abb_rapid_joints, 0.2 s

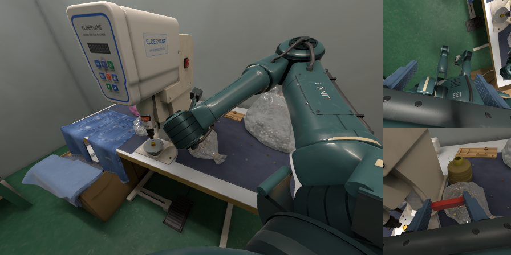R joints 122 42 -117 139 -125 108 128, 430 -247 940, 70 -52 -50, -60 -80 -1, 59. L joints 167 24 -122 76 -26 115 -134, 316 156 1237, 0 0 -100, 0 -100 0, 110. Torso joints 245. Base. Head -32 35. Camera 104 -47 1190, 69 -43 -57, -53 -85 0
T_ROB_R: MoveAbsJ [122.2,41.8,-117.1,138.9,-124.9,107.7,127.5], vmax, fine, tool0;
T_ROB_R: g_MoveTo 58.7;
T_ROB_L: MoveAbsJ [166.9,23.9,-122.3,75.6,-26.4,115.3,-134.1], vmax, fine, tool0;
T_ROB_L: g_MoveTo 110.0;
Set_torso [245.1];
Set_base [0.0,0.0,0.0];
Set_head [-32.0,35.1];

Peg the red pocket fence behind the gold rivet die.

T_ROB_R: MoveAbsJ [123.4,27.3,-119.6,135.5,-118.2,105.2,138.4], vmax, fine, tool0;
T_ROB_R: g_MoveTo 48.8;
T_ROB_L: MoveAbsJ [167.0,24.0,-122.3,75.9,-26.4,115.0,-134.0], vmax, fine, tool0;
Set_torso [246.1];
Set_base [-0.1,0.0,0.0];
